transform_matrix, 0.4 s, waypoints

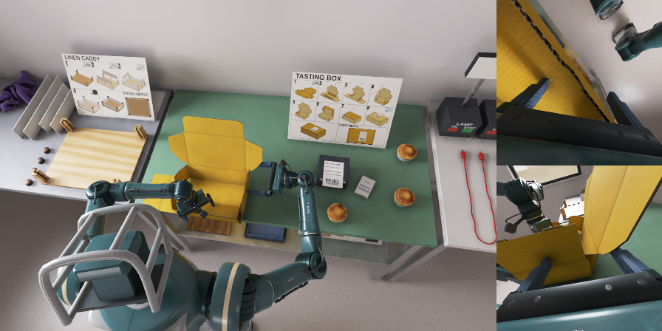R 513 -177 106, 5 97 -24, 100 -5 0, 110. L 383 33 12, 4 -4 -100, -64 77 -6, 110. Base. Camera -50 -359 1220, 48 16 -86, 17 -98 -9
right matrix: 0.007 0.999 0.046 0.513 0.239 -0.047 0.970 -0.177 0.971 0.004 -0.239 0.106; gripper: 0.110
left matrix: -0.770 -0.637 0.040 0.383 -0.638 0.769 -0.041 0.033 -0.005 -0.057 -0.998 0.012; gripper: 0.110
base: 0.000 0.000 0.000

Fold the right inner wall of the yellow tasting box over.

right matrix: 0.001 0.999 0.044 0.467 0.142 -0.044 0.989 -0.167 0.990 0.005 -0.142 0.123
left matrix: -0.820 -0.572 0.005 0.384 -0.572 0.820 -0.008 0.040 0.001 -0.010 -1.000 0.002
base: 0.000 -0.001 -0.001
